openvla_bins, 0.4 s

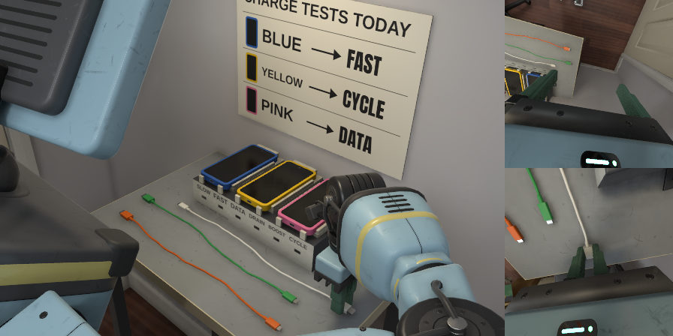R 148 220 814, 0 85 52, 68 -38 62, 15. L -348 -207 913, 0 85 52, -74 -35 57, 110. Base. Camera 1476, 0 -85 -52

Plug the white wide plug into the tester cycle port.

126 121 123 128 120 123 1 128 128 128 128 128 128 255 128 128 128
